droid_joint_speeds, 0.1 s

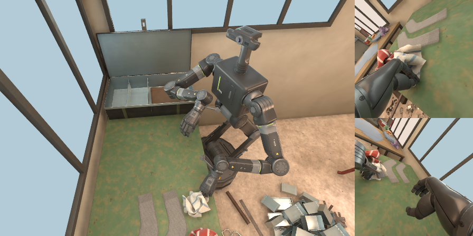R joints 65 8 -72 126 19 -99 65, 370 105 1034, 28 14 -95, 84 44 32, 44, tips 15 17 124, 21 76 125, 4 77 125, -12 77 121, -28 79 110. L joints 2 50 -16 116 15 -74 60, 414 371 815, 4 1 -100, -89 -45 -5, 0, tips 13 -47 124, 22 -49 125, 3 -45 125, -12 -47 122, -28 -49 109. Torso joints 321. Base. Camera 719 642 1933, -29 -57 -77, -89 45 0

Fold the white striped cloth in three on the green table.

[0.00, 0.00, 0.00, 0.00, 0.00, 0.00, 0.00, 0.54, 0.000, 0.000, 0.000, 0.000, 0.000, 0.000, 0.000, 0.000, 0.000, 0.000, 0.000, 0.000, 0.000, 0.000, 0.000, 0.09, -0.13, -0.10, 0.07, -0.11, -0.21, 0.06, 1.00, 0.000, 0.000, 0.000, 0.000, 0.000, 0.000, 0.000, 0.000, 0.000, 0.000, 0.000, 0.000, 0.000, 0.000, 0.000, 0.000, 0.000, 0.000, 0.00]
